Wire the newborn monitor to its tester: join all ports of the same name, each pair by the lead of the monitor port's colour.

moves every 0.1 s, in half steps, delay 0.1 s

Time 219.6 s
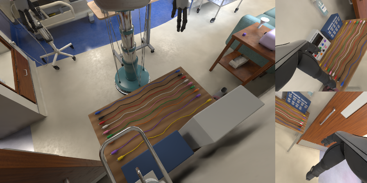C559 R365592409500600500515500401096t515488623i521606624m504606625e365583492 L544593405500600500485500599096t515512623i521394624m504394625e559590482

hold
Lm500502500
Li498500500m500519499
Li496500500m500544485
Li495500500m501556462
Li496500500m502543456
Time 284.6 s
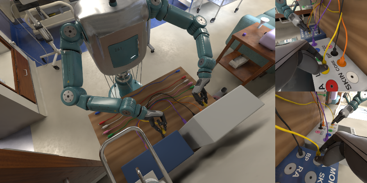C559 R526665290543558430585500552003t515534624i516559626m506545563e416636325 L587665327543557430585500552004t515467624i516441626m506455563e588623442

R506500491 L506500491
R504500492 L504500492
R504500495500502500500 L504500492
R503500493 L505500494
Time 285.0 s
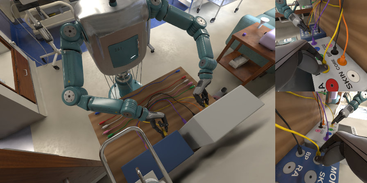C559 R527665288543558430585500552003t515534624i516559626m506545563e418635325 L588665326542557430585500552004t516467624i516441626m506455563e587623440

R502500492 L507500493t500491497i501509497
Rt501508498i501491497 Lt500489497i502511496
R503500493t502510497i502489496 L507500495500500500500t500488496i502512495
Rt501512497i502488496 Lt500487496i502514495
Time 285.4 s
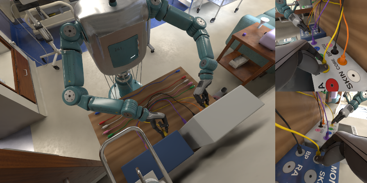C559 R528665288542558430586499551003t515534624i516559626m506545563e418635325 L589665325542557430586500552003t516466624i516442626m506455563e587624440

Rt501514495i502487495 Lt500485495i502515494
Rt501516495i502486495 L504500495t500483494i503517494
Rt502525489i504476489m500500501 Lt501474489i505526488m500500501
R502500492t504537481i507464480 L508500494t504462480i508537478
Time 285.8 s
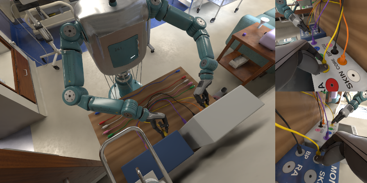C559 R528664288542558430586499551003t516535624i516559625m506545563e419635325 L589665325542558430586500551003t516466624i516442625m506455563e587624439

R500500490t505539478i508461477 L510498493t504461479i508539476
R502500489i507461476 L510498490t504461479
R504500485m500500499 L512498489m500500499
R505498482t505537479 L514498488i509540475
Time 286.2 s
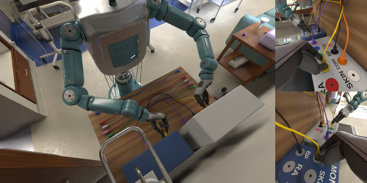C559 R528664287542558430586499552000t516537623i516559626m506545564e419635324 L589665325542558430586500551001t517464624i516442625m506455563e587624439

R504498481 L515498487
R504498478 L519498485
R505500475 L520498484
R505500472 L522498483
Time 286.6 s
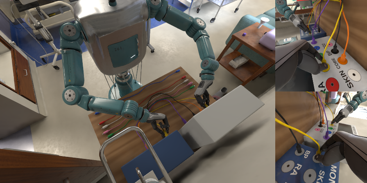C559 R528664287543558431585499552000t517537623i516559626m506545563e420634324 L589664324541558430586500551001t517464624i516442625m506455563e586624438

R505500472497502499500 L520500484
hold
hold
R501500484t503530485i507466482 L513498491t503469485i507533482
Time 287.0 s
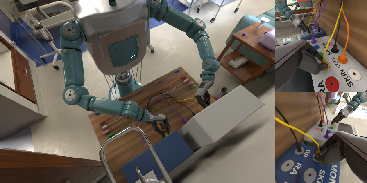C559 R529664286543558431585499552000t517537623i516559626m506545563e420633324 L590664323541558430586500551001t517464624i516442625m506455563e586625437

R500500493t501512496i502486495 L507498495t500487496i502514495
R501500497t500499500i500501500 L503500498t500501500i500499500
R499500498 L502500499t500501500i500499500
R500500500t500499500i500502500 L502500499t500501500i500498500
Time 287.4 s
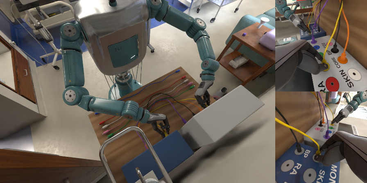C559 R529664286543558430585500552002t517535624i516560626m506545563e420634324 L590664323542558430586500551003t517466624i516441626m506455563e586624438

R499498503t500499500i500502500 L498498501t500501500i500498500
R494482509t500496500i500504500m500500501 L494482509t500504500i500496500m500500501e508480509
R488464518t499495500m500499505 L490464517t498505500i499496500m500501505
R476450526499504498500i500502499m500499504 L484448530499496498500t498504500m500501504
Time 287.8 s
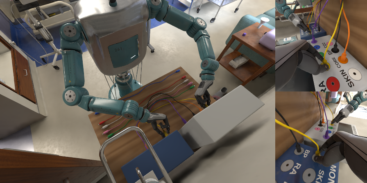C559 R528663287542557430586500551006t517533624i516563626m506545563e419634324 L590663324542558430586500552007t517468624i516438626m506455563e587623439

R466450528499512498500m500499507 L480448538497488499500t498502500m500501507
R458464519498520497500t499499501i499499500m500500503 L483464536496480501500t499500500m500500503
R455484509497528495500 L487484531496474501500e495526535
R451496500495532493500m500500502 L494496526493468500500m500500502e486554529
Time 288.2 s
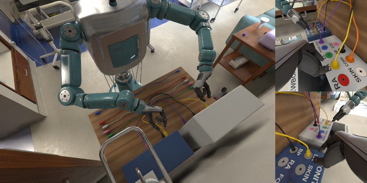C559 R523654291539556427589499546011t516529624i516565625m507544569e413635325 L587654330547556431582500557011t516472624i515435626m507456568e590617447

R447498497494536495500 L499498527492464498500
R444498497493538493500 L499498527489462498500
R444498497494538492500m500500502 L496498527489460498500m500500502
R446502496494538492500m500500502 L496500527489460498500m500500502
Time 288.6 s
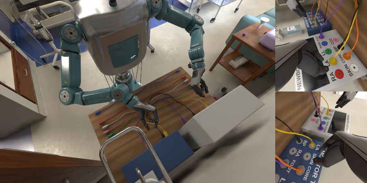C559 R510652291520552417598496521011t516529625i515565626m507544571e408644330 L586652337564552443565504576011t515471624i515434626m507456571e587628452

R448502495493538493500m500500502e491528526 L498500526491462497500
R448502495493540493500m500500502 L500500524491462497500m500500502
R447502493494540495500 L500502524489462498500
R447504493495538493500 L497504524490462500500
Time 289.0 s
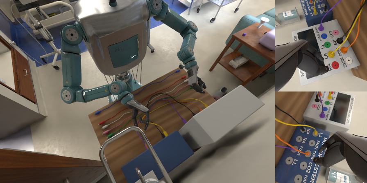C559 R497652290499547412599490493011t516529625i515565626m507543573e405650336 L586652343578548460541509591011t515471624i515434626m507457573e581638452

R447504493494538492500 L497504524492462498500
R448506495495538493500 L499504523493462497500
R448506495494538495500 L499506523493462497500
R448508495497538495500 L497510524493462500500
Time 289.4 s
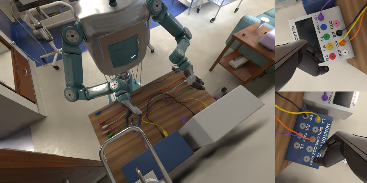C559 R485653288477545414593484467011t516529625i515565626m507543574e405655342 L586653349587545480515516598011t515471624i515435626m507457574e574648448

R447510493497538495500 L498512526493462500500
R449514493499540496500 L498514526496460501500
R451518495499540496500 L497518524497460502500
R452524497503538498500e512508511 L497526524499462506500e469518468
